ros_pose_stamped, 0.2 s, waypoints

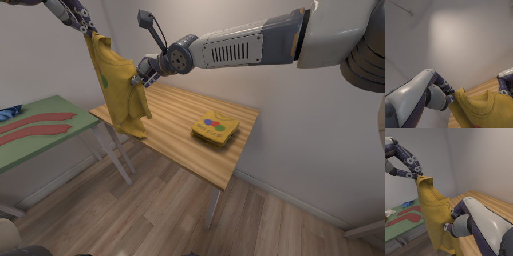R 534 278 300, -19 77 -60, 93 35 16, 0, tips 14 37 125, 21 49 125, 3 47 126, -13 47 122, -28 49 109. L 554 386 433, 56 -14 -81, -79 19 -58, 0, tips 15 -37 124, 21 -52 126, 6 -52 126, -13 -48 122, -28 -49 109. Base. Head 9 40. Camera 134 13 454, 75 12 -64, 16 -99 0
right_pose: {position: {x: 0.5344, y: 0.2782, z: 0.2999}, orientation: {x: -0.482, y: -0.755, z: -0.308, w: 0.321}}
right_gripper: {position: 0.0000}
right_thumb: {thumb_x: 0.0142, thumb_y: 0.0371, thumb_z: 0.1251}
right_index: {index_x: 0.0210, index_y: 0.0487, index_z: 0.1251}
right_middle: {middle_x: 0.0032, middle_y: 0.0471, middle_z: 0.1257}
right_ring: {ring_x: -0.0129, ring_y: 0.0474, ring_z: 0.1220}
right_little: {little_x: -0.0280, little_y: 0.0490, little_z: 0.1094}
left_pose: {position: {x: 0.5541, y: 0.3862, z: 0.4327}, orientation: {x: -0.590, y: 0.748, z: -0.241, w: 0.187}}
left_gripper: {position: 0.0000}
left_thumb: {thumb_x: 0.0150, thumb_y: -0.0372, thumb_z: 0.1243}
left_index: {index_x: 0.0212, index_y: -0.0523, index_z: 0.1262}
left_middle: {middle_x: 0.0059, middle_y: -0.0520, middle_z: 0.1262}
left_ring: {ring_x: -0.0129, ring_y: -0.0478, ring_z: 0.1221}
left_little: {little_x: -0.0278, little_y: -0.0491, little_z: 0.1093}
base: {forward: 0.0000, left: 0.0000, turn_left: 0.000}
head: {pan: 0.160, tilt: 0.700}

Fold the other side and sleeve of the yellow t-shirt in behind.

right_pose: {position: {x: 0.5178, y: 0.2552, z: 0.3299}, orientation: {x: -0.551, y: -0.753, z: -0.308, w: 0.186}}
right_thumb: {thumb_x: 0.0165, thumb_y: 0.0581, thumb_z: 0.1174}
right_index: {index_x: 0.0196, index_y: 0.0371, index_z: 0.1203}
right_middle: {middle_x: 0.0050, middle_y: 0.0421, middle_z: 0.1222}
right_ring: {ring_x: -0.0129, ring_y: 0.0483, ring_z: 0.1220}
left_pose: {position: {x: 0.5551, y: 0.3924, z: 0.4327}, orientation: {x: -0.591, y: 0.748, z: -0.237, w: 0.186}}
left_thumb: {thumb_x: 0.0203, thumb_y: -0.0751, thumb_z: 0.1040}
left_index: {index_x: 0.0189, index_y: -0.0293, index_z: 0.1153}
left_middle: {middle_x: 0.0050, middle_y: -0.0407, middle_z: 0.1198}
left_ring: {ring_x: -0.0129, ring_y: -0.0475, ring_z: 0.1220}
left_little: {little_x: -0.0277, little_y: -0.0498, little_z: 0.1093}
